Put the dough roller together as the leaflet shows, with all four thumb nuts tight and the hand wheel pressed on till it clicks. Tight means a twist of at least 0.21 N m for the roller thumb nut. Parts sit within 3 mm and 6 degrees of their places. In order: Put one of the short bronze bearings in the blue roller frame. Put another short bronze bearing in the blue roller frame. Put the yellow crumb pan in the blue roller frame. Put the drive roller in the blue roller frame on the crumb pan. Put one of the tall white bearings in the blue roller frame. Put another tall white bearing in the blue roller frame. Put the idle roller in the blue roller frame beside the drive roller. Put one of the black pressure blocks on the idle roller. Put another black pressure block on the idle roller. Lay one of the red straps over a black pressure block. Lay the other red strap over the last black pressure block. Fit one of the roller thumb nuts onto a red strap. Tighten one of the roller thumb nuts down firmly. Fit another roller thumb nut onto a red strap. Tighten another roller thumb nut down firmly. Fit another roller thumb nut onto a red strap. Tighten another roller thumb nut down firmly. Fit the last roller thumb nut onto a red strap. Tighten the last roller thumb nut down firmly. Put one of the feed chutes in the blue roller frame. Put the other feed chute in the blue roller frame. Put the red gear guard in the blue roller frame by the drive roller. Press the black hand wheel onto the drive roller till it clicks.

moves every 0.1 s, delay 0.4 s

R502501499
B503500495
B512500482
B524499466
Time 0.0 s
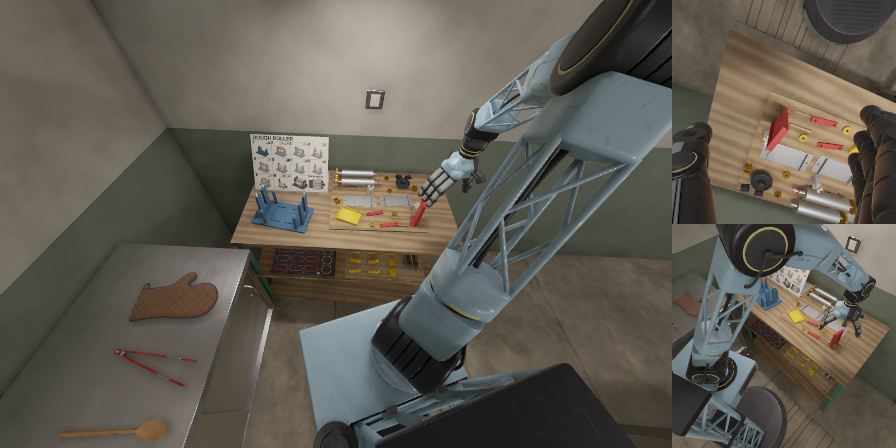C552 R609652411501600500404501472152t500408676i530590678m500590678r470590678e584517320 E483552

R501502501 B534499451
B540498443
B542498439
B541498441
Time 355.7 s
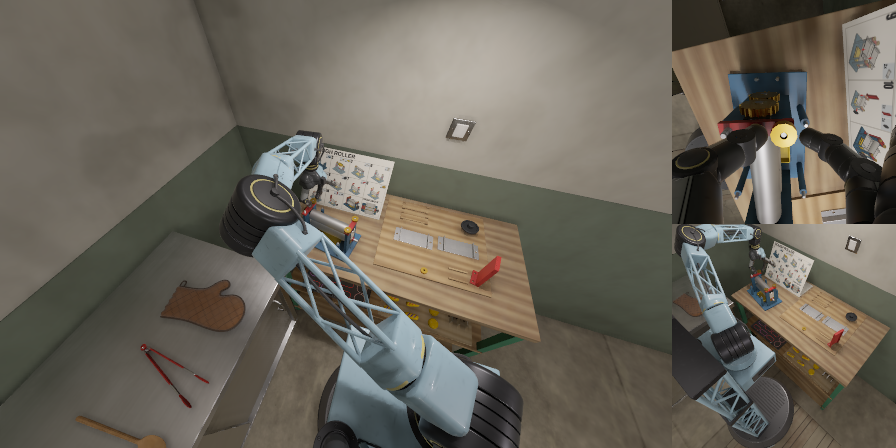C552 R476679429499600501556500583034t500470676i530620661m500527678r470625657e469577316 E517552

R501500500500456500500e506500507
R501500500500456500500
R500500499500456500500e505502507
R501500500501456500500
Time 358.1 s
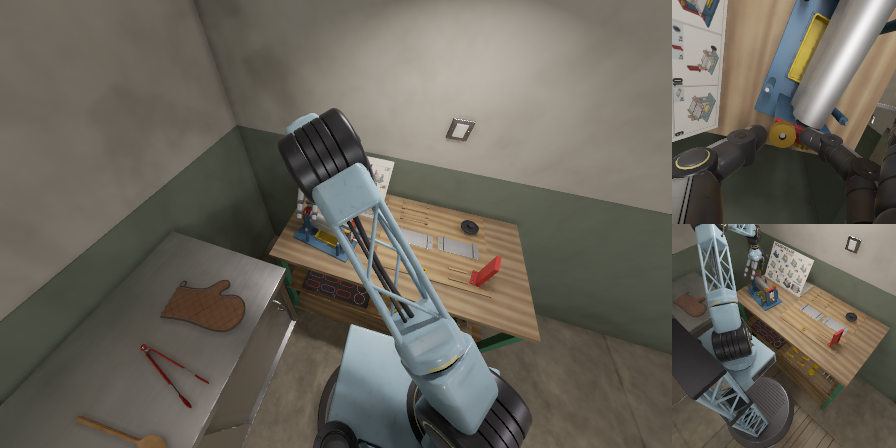C552 R475679429500600500485500401034t500470676i530619662m500527678r470624657e498554327 E517552

R501501499500503500500t500500499m500496500e487513501
R501501499500505500500m500496500
R501501499500508500500t500503499m500499500
R502501499500516500500t500508498i500504496m500495498r500498501
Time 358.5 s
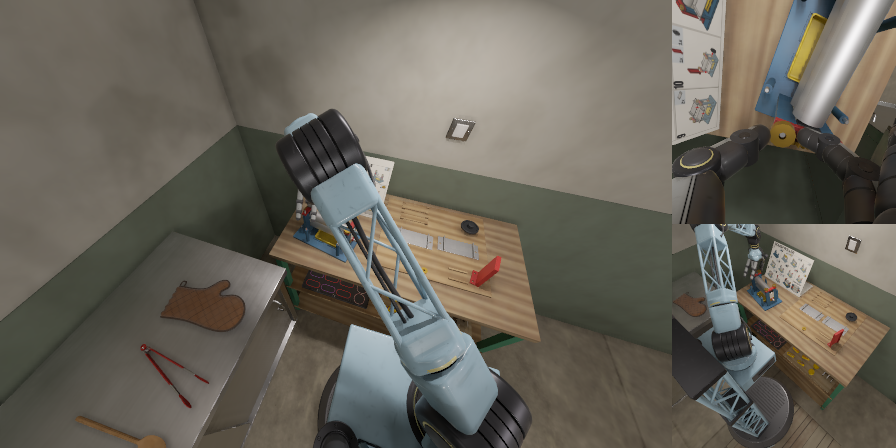C552 R475679429501600500482500402028t500473676i530619662m500524678r470624657e498554327 E517552

R502501499500524500500t500511497i500500499m500490496r500494505
R502500499500534500500t500511497i500496503m500488496r500493506e480518498
R501500499500542500500t500511497i500495504r500492506
R501500499500545500500i500496503r500492506e477521497
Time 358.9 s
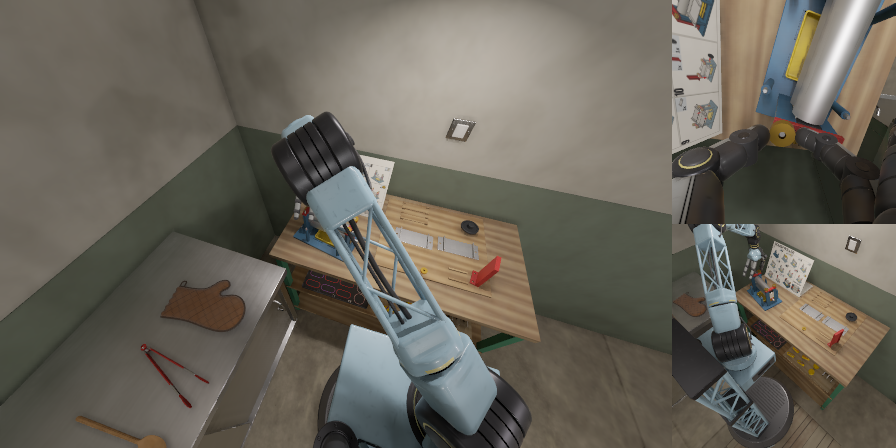C552 R475679429501600500472500404026t500473676i530619662m500522678r470624657e496555326 E517552

R502500499500545500500t500510497i500498502r500492506
R501500499500546500500i500498502r500492505e478521497
R501500499500546500500m500488496r500492505
R502500499500546500500r500492505e479522497
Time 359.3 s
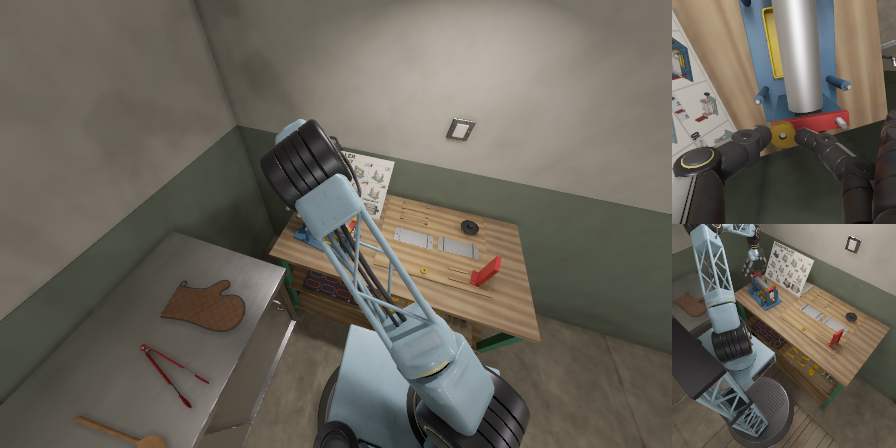C552 R475679429501600500433500426023t500475676i530612668m500521677r470617663e492557325 E517552

R502500499500545500500i500497502r500492505
R501500499500545500500i500495503e481522497
R502500499500545500500
R502500499500545500500e482522497
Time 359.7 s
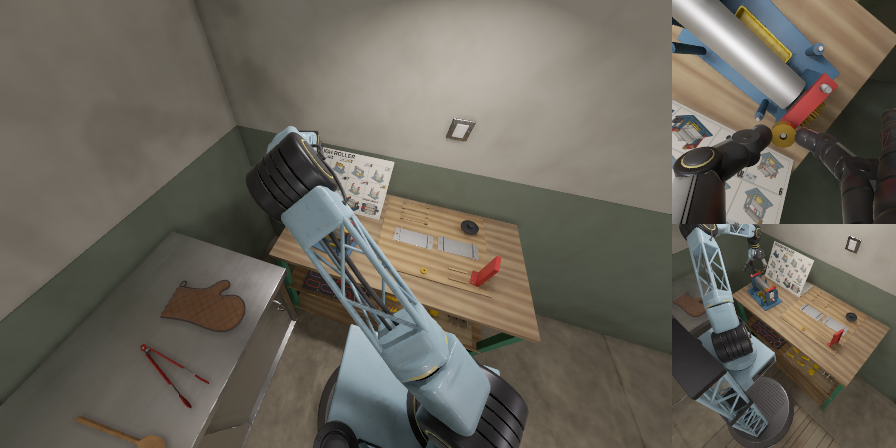C552 R475679429500600500400500493023t500475676i530608670m500522678r470606671e486561322 E517552

R502500499500544500500
R501500499500544500500i500498501e483522497
R502500499500544500500
R501500498500543500500e484522497
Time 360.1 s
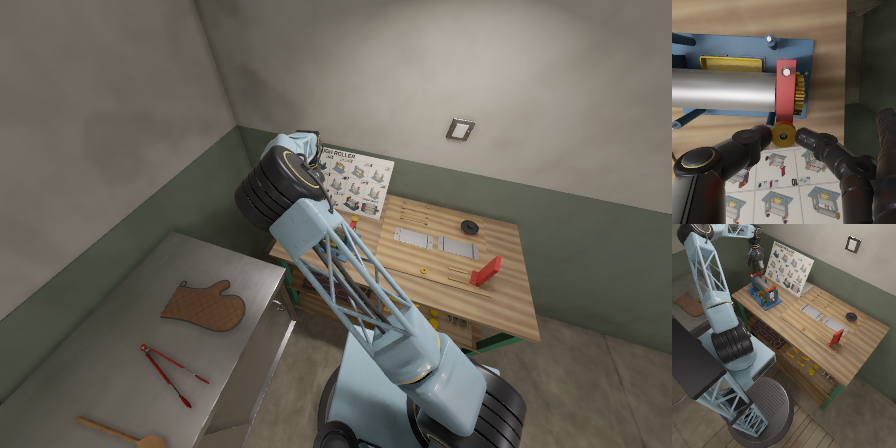C552 R475679429500600500413500550023t500475676i530604672m500522678r470599675e480566320 E517552

R501500499500543500500i500498501m500487495
R501500499500543500500e486522498
R502500499500543500500
R502500499501544500500e487522498
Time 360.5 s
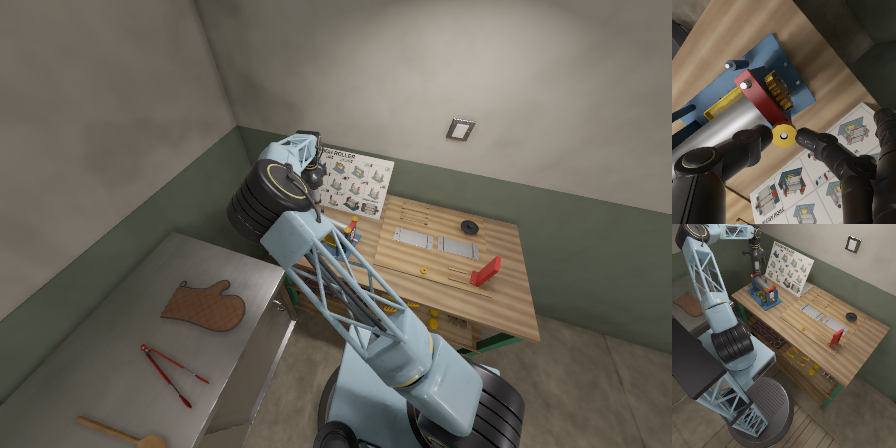C552 R476679429500600500470500596023t500476676i530602673m500522678r470599675e475571318 E517552

R502500499500544500500i500498501
R501500498500543500500e488522499
R502500499500542501500
R501500499501542500500e490520499
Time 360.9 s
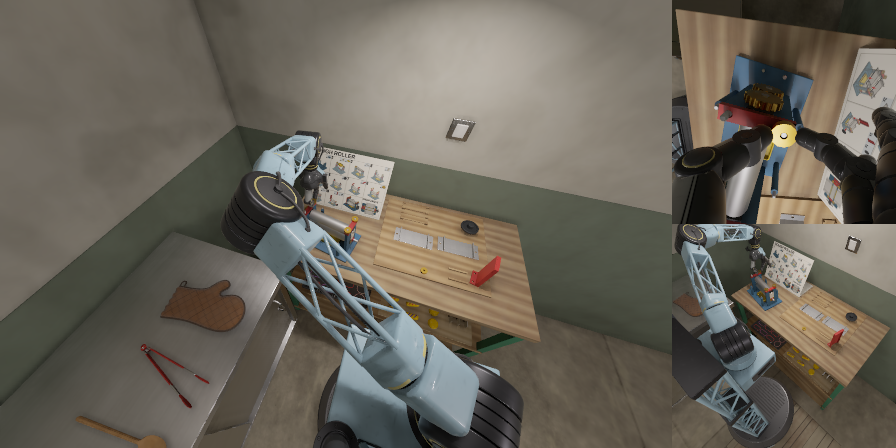C552 R476680429500600501534500594023t500476676i530601674m500522678r470599675e470576317 E517552

R502500499500542500500e490522499
R502500498500542500500
R501500499500542500500e492520500
R502500498500542500500
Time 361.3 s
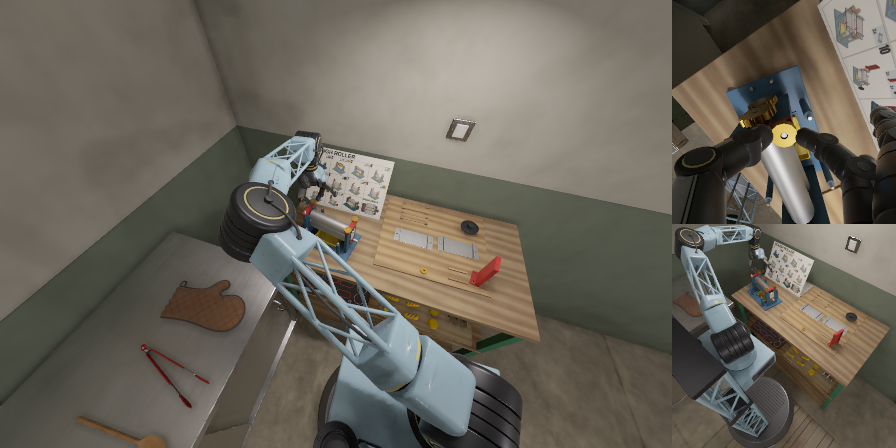C552 R476680429500600501584500554023t500476676i530599675m500522678r470599675e467581315 E517552

R502500498500542500500e493519500
R502500499500542501500
R501500499500542500500e494520501
R501500498500542500500
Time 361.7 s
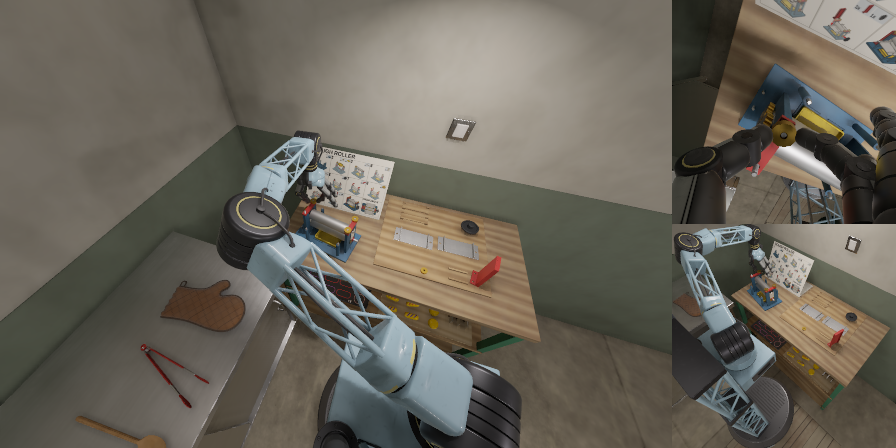C552 R475679428501600501600499502023t500476676i530599675m500522678r470599675e464585314 E517552

R501500498500541500500e494519501
R501499499500541500500
R501500499500541500500e496518502
R501500499500539500500
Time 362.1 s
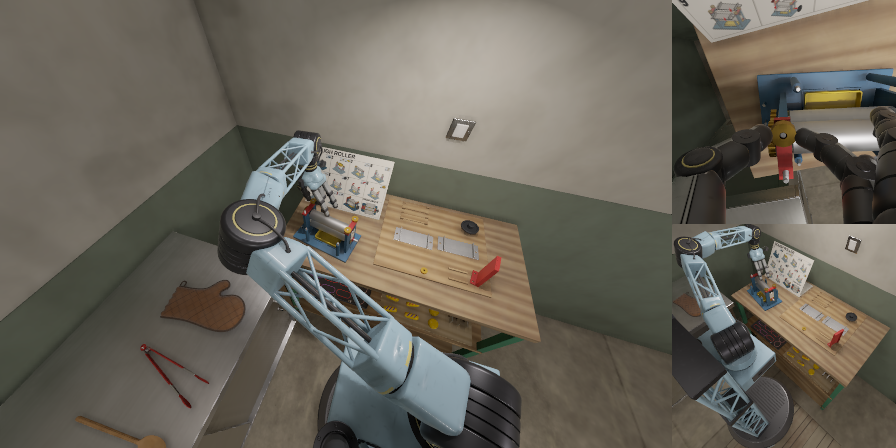C552 R475679428501600501577500436023t500475676i530599675m500522677r470599675e461590313 E517552

R501500499500532500500e497515502
R502499499500518501500
R502499498500506501500
hold
